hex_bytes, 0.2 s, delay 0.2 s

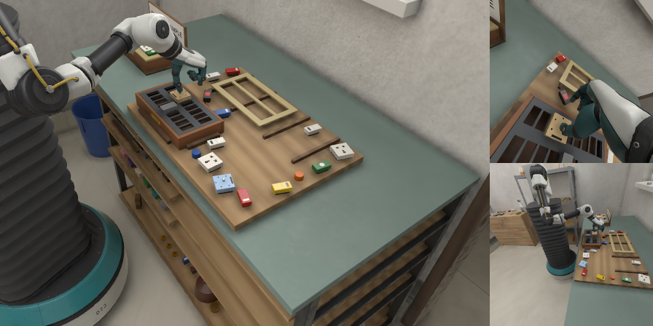R -131 645 1041, -1 100 1, 82 0 57, 32, tips 14 14 124, 15 79 126, 6 43 74, -10 40 66, -21 39 59. Base. Camera 743, 3 67 74, 100 -4 0

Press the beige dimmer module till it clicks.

967A067A08017E1877A40800800800800800800800800800800800800800800800800800800
